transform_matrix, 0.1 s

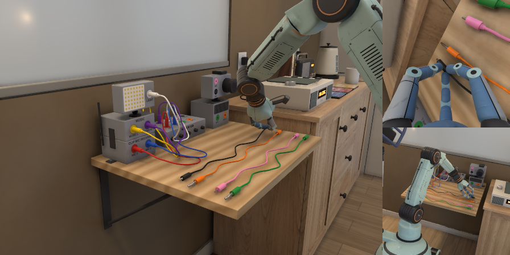R 463 -287 32, 0 -68 -73, 0 73 -68, 8, tips 0 -17 147, 9 3 143, -9 3 144. Base. Camera 17 776 348, 58 -77 -28, -80 -60 0
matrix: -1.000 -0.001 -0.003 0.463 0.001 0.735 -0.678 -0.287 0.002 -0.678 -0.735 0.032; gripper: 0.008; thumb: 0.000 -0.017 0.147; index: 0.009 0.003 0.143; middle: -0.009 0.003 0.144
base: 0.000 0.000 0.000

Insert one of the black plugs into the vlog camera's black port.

matrix: -1.000 -0.001 -0.003 0.464 0.002 0.734 -0.679 -0.284 0.003 -0.679 -0.734 0.052; gripper: 0.000; index: 0.002 0.002 0.140; middle: -0.003 0.004 0.141
